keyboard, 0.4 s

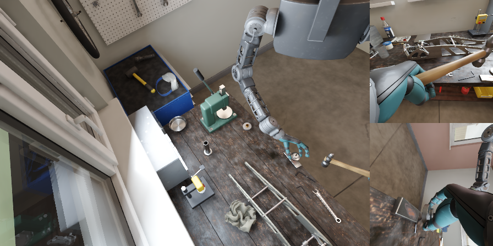R 361 1175 460, 9 65 -76, 100 -8 5, 53, tips 15 26 128, 23 82 128, 4 106 125, -13 107 122. L 620 1091 299, -27 91 33, 63 -9 77, 0, tips 11 -58 112, 20 -39 109, 5 -39 70, -8 -35 61. Base. Camera 1243, -17 83 53, 98 20 0

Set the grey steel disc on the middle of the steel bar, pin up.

R> a3 f20 w2 x14
